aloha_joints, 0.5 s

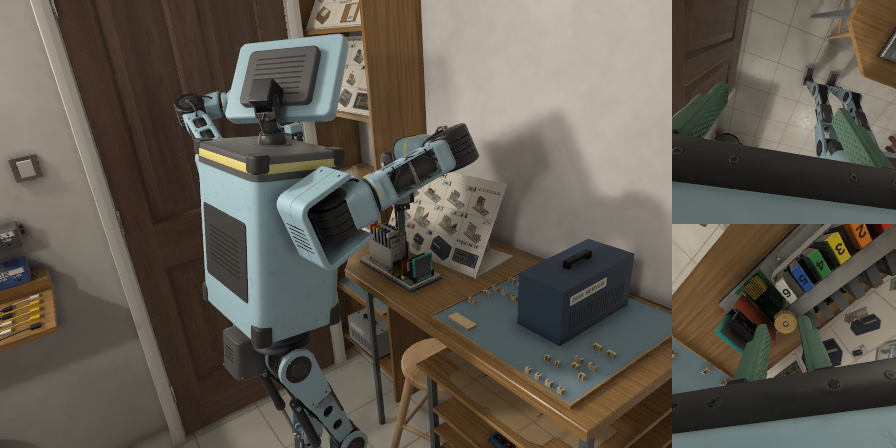R joints 116 16 -111 103 -78 71 114, 402 -32 167, 0 0 -100, 53 85 0, 30. L joints 13 118 11 119 121 -88 31, 312 411 348, 0 0 -100, 0 -100 0, 110. Torso joints 508. Base. Camera -553 -1092 791, 52 76 -39, 80 -60 -12
[0.226, 2.052, 0.191, 2.079, 2.107, -1.538, 0.534, 1.00, 2.026, 0.279, -1.945, 1.789, -1.353, 1.233, 1.984, 0.28, 0.508, 0.000, 0.000, 0.000]

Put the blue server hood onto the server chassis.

[0.234, 2.051, 0.190, 2.080, 2.108, -1.542, 0.534, 1.00, 2.109, 0.508, -1.948, 1.856, -1.313, 1.303, 1.734, 0.28, 0.507, 0.000, 0.000, 0.000]
